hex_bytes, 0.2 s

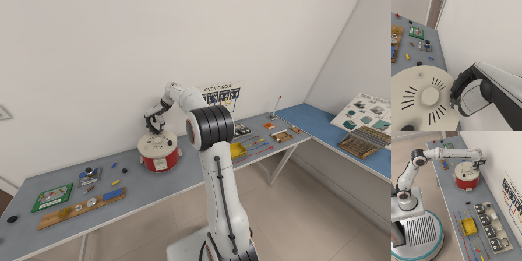R -242 506 649, 1 100 -3, -97 1 26, 17, tips 20 46 176, 34 83 177, 9 85 177, -14 61 80, -31 60 72. Camera 682, 0 61 79, 100 0 0

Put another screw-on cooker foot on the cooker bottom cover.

8078037FF7FA801B35FB2800800800800800800800800800800800800800800800
